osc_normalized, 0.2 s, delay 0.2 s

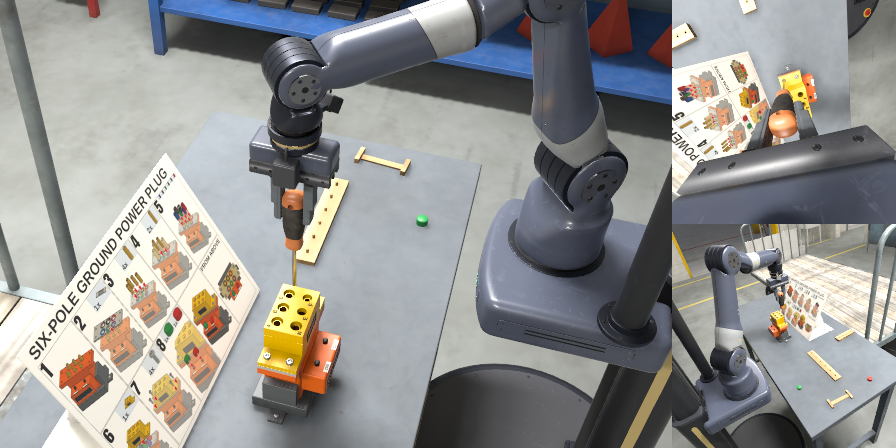R 444 274 1121, 0 0 -100, -100 1 0, 31. Base. Camera 187 1100 1893, 17 -72 -68, -96 -27 4

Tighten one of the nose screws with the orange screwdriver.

[0.000, -0.005, 0.000, 0.002, -0.002, -0.224, 0.61, 0.000, 0.000, 0.000]
